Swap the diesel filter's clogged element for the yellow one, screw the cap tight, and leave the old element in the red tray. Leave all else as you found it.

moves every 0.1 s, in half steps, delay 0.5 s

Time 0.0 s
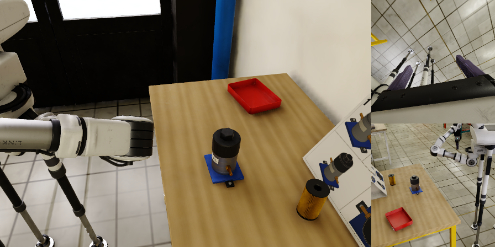C539 R405614319500600500480500402110e472598362

hold
B503502500
B512508500
B524516500
B536524500
B545530500
B551534501
B554536501
B553535500
B549532500
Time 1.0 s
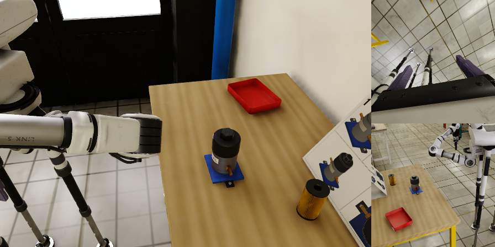C539 R411614322501600500480501402110e476598364

B542528500
B533522500
B521514500
B509506500
hold
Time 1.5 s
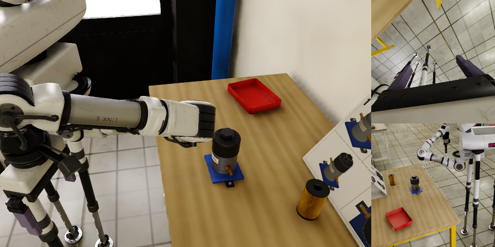C539 R444614335500600500480500402110e510598378

hold
hold
hold
hold
hold
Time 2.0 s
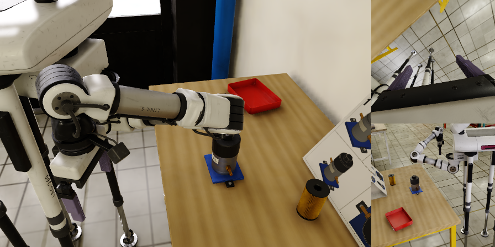C539 R455614339500600500480500402110e521598382

R517502511e511498528
R540504523499502502500e521494565
R575504542499504502500e527482621
R600506556500506500500e525474667
R615508565e508470690
R617508569500506500500e487470690
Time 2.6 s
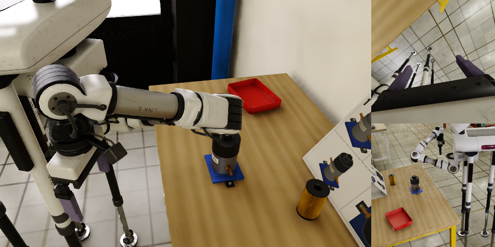C539 R455614339500600500480500402110e521598382

R617508574500506500500e466470685
R614508579501506498500e446466672
R608508584501506498500e435474655
R604508589500506500500e431486636
R598508595498506499500e425492623
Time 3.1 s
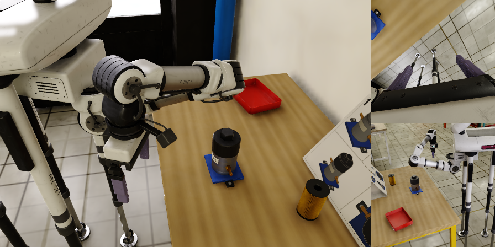C539 R480616354500600500476500403110e525592424

R591510603499506497500e428504603
R585508608501506498500e425506592
R582510611501506498500e423502581
R577512610501506498500e427504570
R571518604e430494555
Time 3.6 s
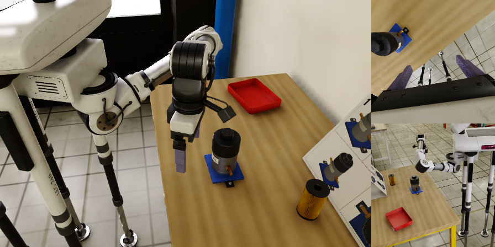C539 R507618376499600500471499404110e509588462

R558524584501504498500e448500538
R543526560e470512526
R523526531
R510526514
R502520501
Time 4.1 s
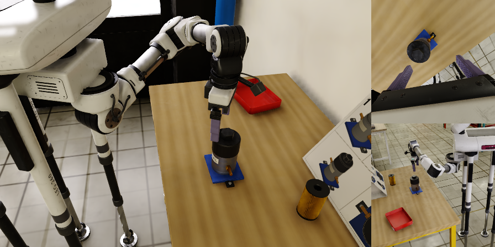C539 R525621402499600499467499406110e493589480

R500512500500502500500
R501506498
hold
hold
hold
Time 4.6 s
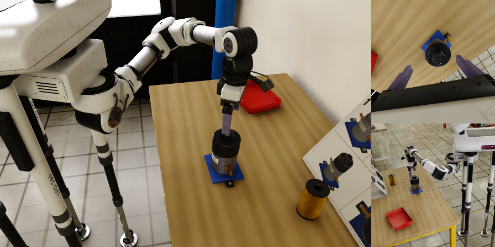C539 R533628413500600500465500406110e486592487

hold
R492512490500500500489
R487526483
R488546481
R494560487
R497570493
R498566499
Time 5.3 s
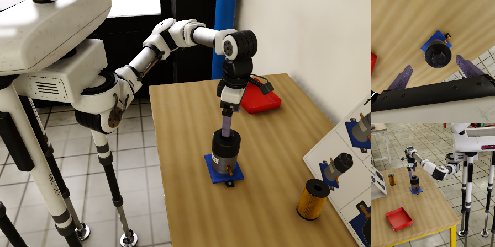C539 R533628413500600500465500406110e486593487

R500552500
R500534500
R500518500
hold
hold
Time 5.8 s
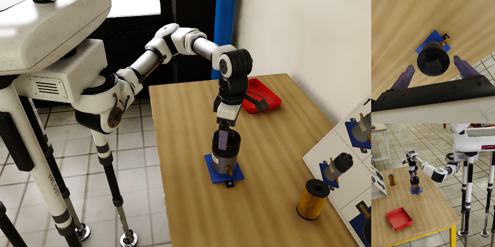C539 R531642409500600500464500407099e488600488

R500500500500500500470
hold
hold
hold
hold
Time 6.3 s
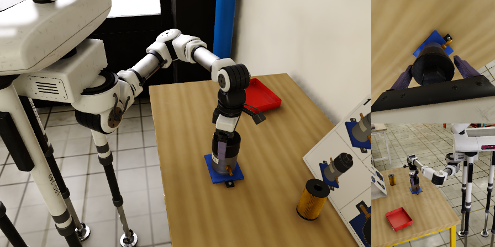C539 R531649409500600500464500407099e488602488

hold
hold
hold
R500500500500450500500e492472497
R500498500500402500500
R500498500502376501500
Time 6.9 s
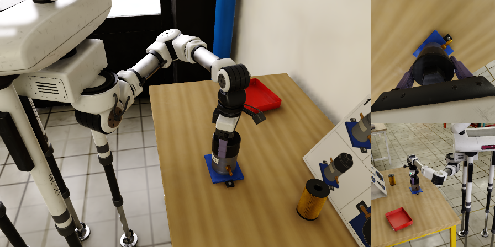C539 R531649409500600500464500407082e488602488

R500498500499376502500
R500500500499376502500
R500498500499376502500e493478496
R500500500499376502500e496484495
R500498500499376502500e503504499
R501500498499376502500e503502499
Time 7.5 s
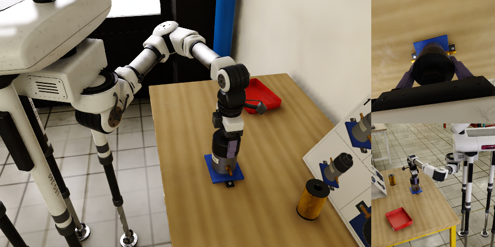C539 R531649409500600500539500408082e485593487

R501498498499376502500e506512502
R501500498499376502500e501500498
R501498498499376502500e503510502
R501498498497376501500e498498499
R501498498497376501500e502506501
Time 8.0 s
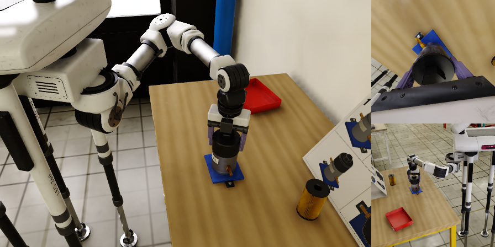C539 R531648410501600501600499492082e484590487

R501498498497376501500e498496499
R501498498497376501500e501506503
R503500499497376501500e497498501
R503498499497376501500e501508503
R503498499497376501500e496500502
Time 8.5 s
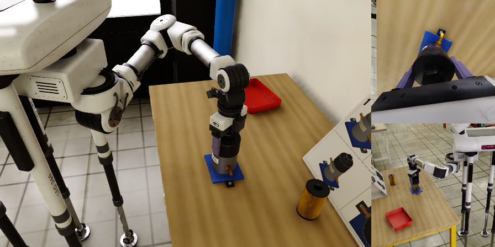C539 R531648410500600501553499585082e484590487

R503498499497376501500e500508504
R503500499498376499500e496498502
R503500499498384499500e500508504
R502500501498424499500
Re500510504
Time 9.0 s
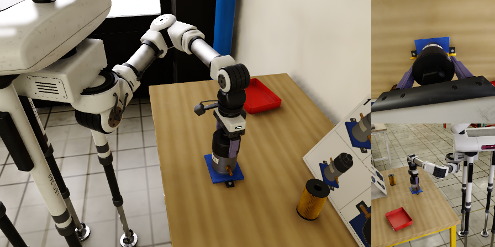C539 R530648409499600501449499586082e484590486

R502500501498494499500
hold
hold
R502500501499500497510
hold
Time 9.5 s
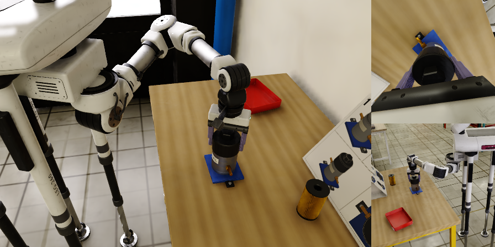C539 R531648409499600500403499526082e485590487

hold
hold
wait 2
R500500500500508500500
R500500500500550500500
R500500500500594500500
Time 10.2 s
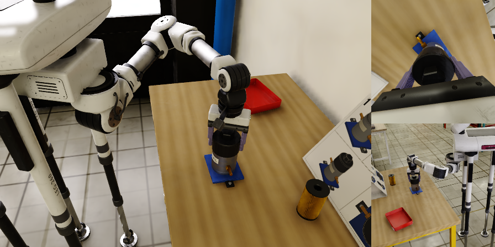C539 R531648409500600500403500525092e485591487

R498500499500618500500
R500500500500624500500e516550505
R499500502501624498500
R499500502501624498500
R498500499500624500500e504510500
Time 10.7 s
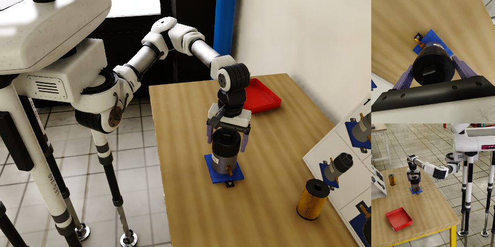C539 R531648409500600500411500546092e485592487

R498500499500624500500
R500500500500624500500e499500502
R500500500500624500500e499500502
R502500501501622498500e499500502
R500500500500624500500e496492502
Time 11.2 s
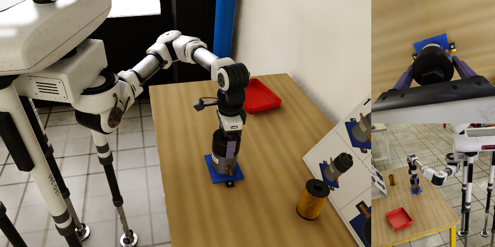C539 R531648410500600500499500600092e488603488

R500500500500624500500
R500498500500624500500e500498500
R500500500498624499500e500504500
R500500500501624498500e500500500
R500500500501624498500e497494501
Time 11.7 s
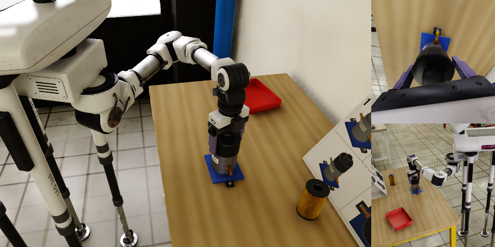C539 R530648409500600500593500537092e489604488

R500500500500624500500
R500500500500622500500e500498500
R500502500500624500500e500500500
R500500500501624498500e497492501
R500500500500616500477e497494501
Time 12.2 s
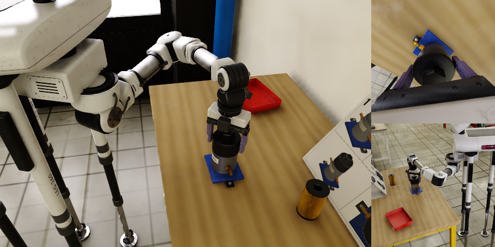C539 R531648409500600500575500434092e489604488

R500498500500574500500
R500500500500530500500
hold
hold
hold
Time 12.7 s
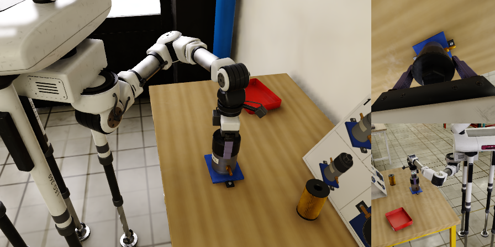C539 R530648409500600500487500401092e489604488

R500500500500492500500
R500500500500452500500
R500500500500406500500
R500500500500382500500
R500500500500376500500
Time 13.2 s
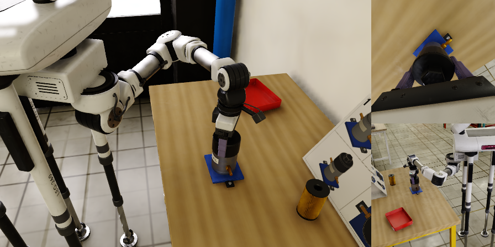C539 R531648409500600500465500406082e488603488

R499500502499376502500e480446494
R499500502499376502500
R499500502499376502500e492480497
R499500502499376502500e497492498
R499500502499376502500e502508501
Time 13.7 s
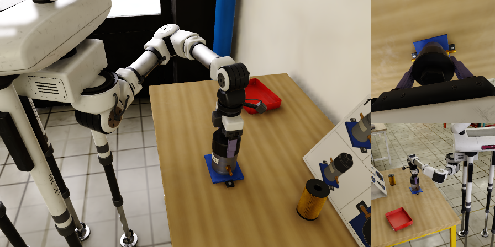C539 R531648409500600500539500408082e486596488

R499500502499376502500e501506503
R499500502499376502500e502512504
R499500502499376502500e499502502
R499500502499376502500e501508503
R499500502499376502500e499500502
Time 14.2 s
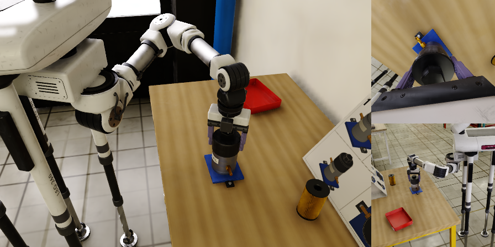C539 R531648409500600500600500492082e484589486

R497500501497376501500e498504503
R497500501497376501500e496500502
R497500501497376501500e498506503
R497500501497376501500e496502502
R497500501497376501500e498506503
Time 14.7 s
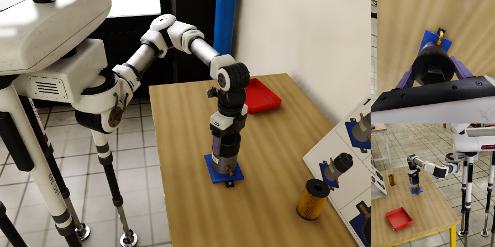C539 R531648409500600501552499585082e484589486

R497500501497376501500e495500504
R498500499497378501500e497506505
R498500499497386501510
R498500499497424501500
Re493494503
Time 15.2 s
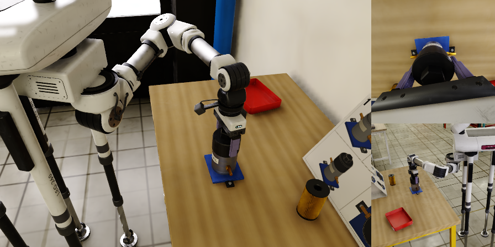C539 R531647410500600501458499591082e484589486

hold
hold
R500500500
R500500500498508499500
R500500500498548499500
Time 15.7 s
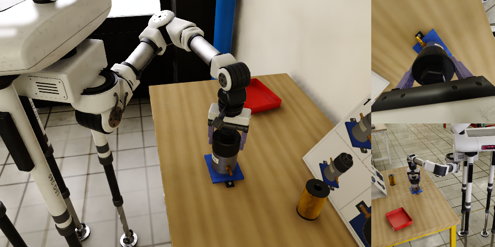C539 R531647410500600501403499525082e483586486

R500500500500594500500
R501500498501618498500
R501500498501624498500e519552507
R500500500500624500500
R500502500500624500500
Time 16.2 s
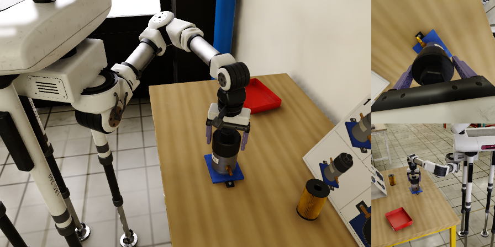C539 R530647410500600500407500537092e483588487

R500500500500624500500
R500500500501624498500e503514502
R502500501501624498500
R500500500500624500500e500498500
R500500500500624500500e496494502
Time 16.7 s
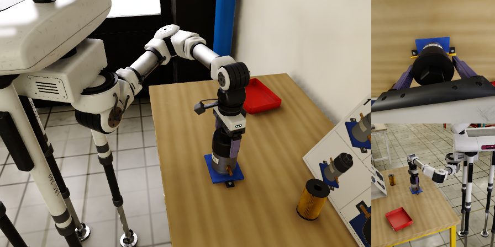C539 R531647409500600500488500599092e488601488

R500500500500622500500
R500500500500622500500e499500502
R500500500500624500500
R499500502501624498500e493490503
R498500499500624500500e499500502
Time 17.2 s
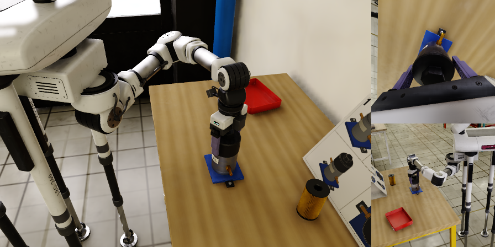C539 R531647409500600500583500556092e489603488

R500500500500624500500e497492501
R501500498500624500500e500498500
R500500500501624498500
R500500500500624500500e500498500
R500500500500624500500e500500500
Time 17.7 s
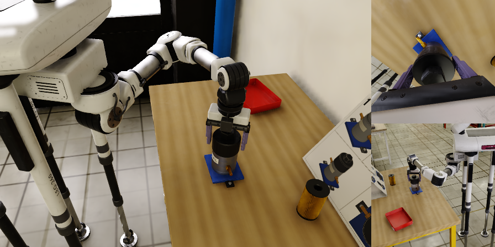C539 R530648410500600500592500462092e489604488

R502500501501616498477e500498500
R500500500500576500500
R500500500500530500500
hold
hold
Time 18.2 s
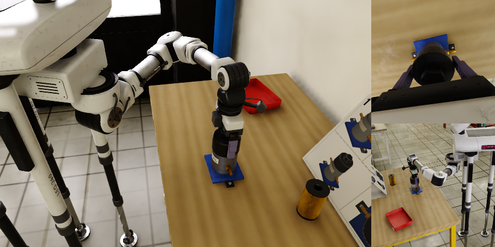C539 R531647410500600500498500400092e489603488

hold
hold
hold
R500500500500452500500e490474501
R500500500500402500500
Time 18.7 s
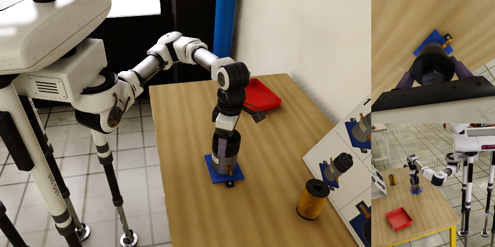C539 R530648409500600500465500406083e489604488

R500500500500378500500
R500500500499376502500
R500500500499376502500
R499500502499376502500
R499500502499376502500e492482497
R499500502499376502500e496492500
R499500502499376502500e501506503
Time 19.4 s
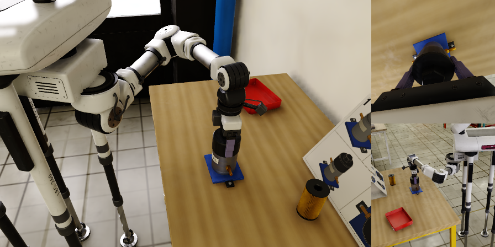C539 R531647409500600500528500404083e486595488

R499500502499376502500e497494501
R499500502499376502500e500506504
R499500502497376501500e494496501
R499500502497376501500e498508503
R499500502497376501500e494498501
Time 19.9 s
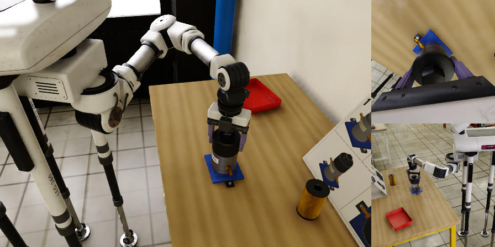C539 R531647409500600501596500471083e484590487

R497500501499376502500e498508506
R497500501497376501500e497506505
R497500501497376501500e500510504
R497500501497376501500e498504503
R497500501497378501500e498506503
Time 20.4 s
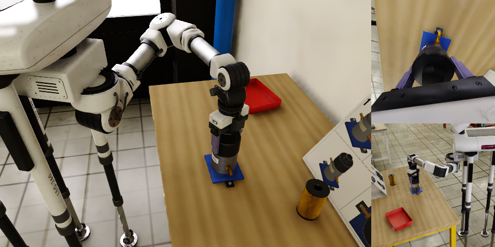C539 R531647409500600501561499579083e484589486

R497500501497378501500e495502504
R498500499497376501500e497508505
R498500499497384501510
R498500499498424499509
R498500499498470499500
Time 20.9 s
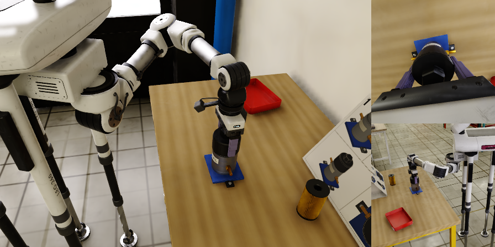C539 R531647410500600501458499591083e484589486

hold
R500500500498508499500e503516507
R500500500500548500500
R500500500500594500500
R502500501500620500500
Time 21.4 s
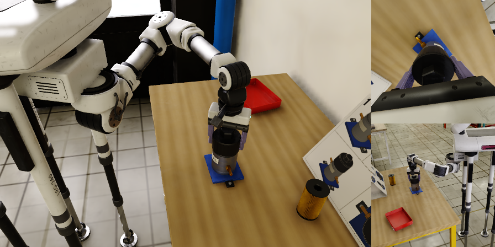C539 R530647409500600501403499525091e483586486

R502500501499624497500
R500500500499624497500
R498500499501624498500
R500500500502624501500
R500502500500624500500e504514500
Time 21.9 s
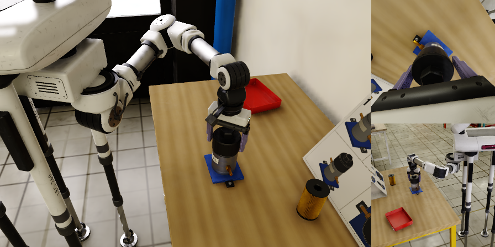C539 R530647409500600500423500563092e485594487

R502500501500624500500
R500500500501624498500e497492501
R501500498501624498500
R500500500500622500500e497492501
R500500500500622500500e499500502
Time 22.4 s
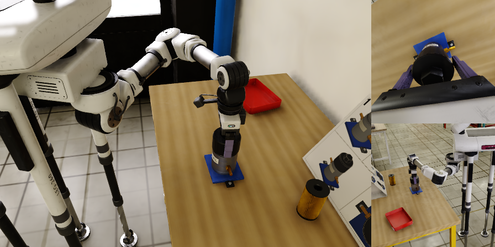C539 R530647410500600500521500598092e488603488

R500500500500624500500e499500502
R498500499500624500500e499500502
R500500500500624500500
R500500500501624498500e499500502
R500500500500624500500e500498500
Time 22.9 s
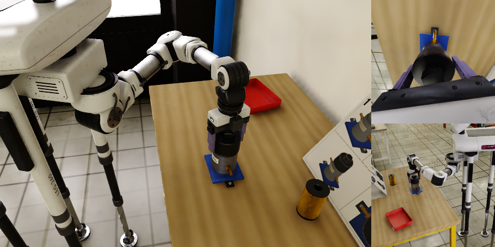C539 R531647409500600500593500536092e489603488

R500500500500624500500e497492501
R500500500500624500500e499500502
R500500500501624498500e502508501
R500500500501616498477e497492501
R500500500500574500500
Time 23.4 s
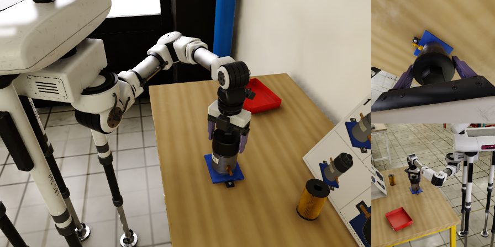C539 R531647409500600500567500426092e489603488

R500500500500530500500e496486500
hold
hold
hold
R500500500500492500500
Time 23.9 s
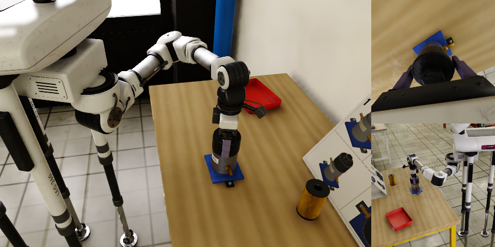C539 R531647409500600500470500405092e488602488

R500500500500452500500
R500500500500406500500
R500500500499380502500
R500500500499376502500
R500500500499376502500
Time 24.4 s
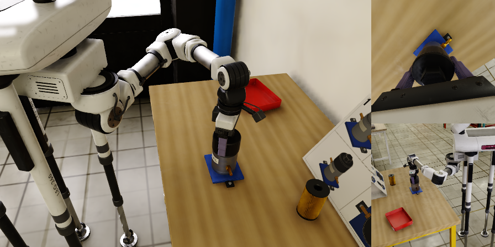C539 R530647409500600500465500406083e488601488

R500500500499376502500e488468497
R499500502499376502500e492482497
R499500502499376502500e501508503
R499500502499376502500e499504502
R499500502499376502500e501508503
